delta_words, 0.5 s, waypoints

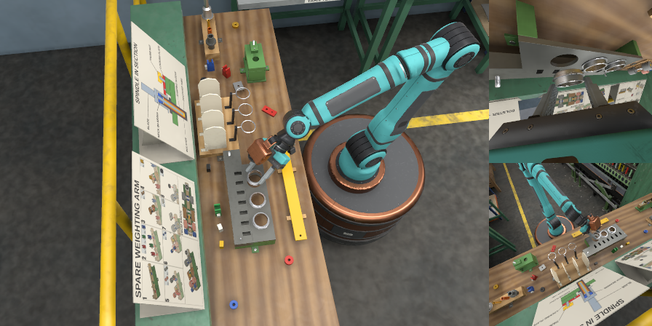R 43 1300 612, -59 60 -55, 68 0 -73, 52. Camera 2227, 0 89 45, 100 0 0

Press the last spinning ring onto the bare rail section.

R left 1 down 11 away 1 cw 1 close 10
